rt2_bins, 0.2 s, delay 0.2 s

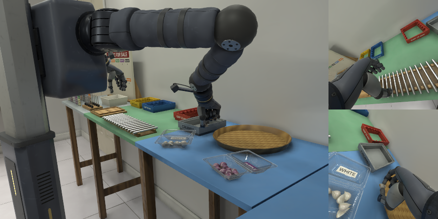R 427 -292 60, 1 0 -100, 96 27 0, 4, tips 18 33 106, 19 59 108, 7 45 63, -10 42 57, -22 42 52. L 420 220 185, 0 0 -100, -100 0 0, 60, tips 15 -10 124, 21 -84 125, 4 -84 125, -12 -85 122, -27 -87 109. Camera -387 -807 352, 73 65 -22, 66 -75 -5

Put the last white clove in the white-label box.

0 113 141 128 127 127 156 255 128 128 129 128 128 128 128 128 128 128 128 128 128 128 128 128 128 128 128 128 128 97 128 128 128 128 128 128 128 128 128 128 128 128 128 128 128
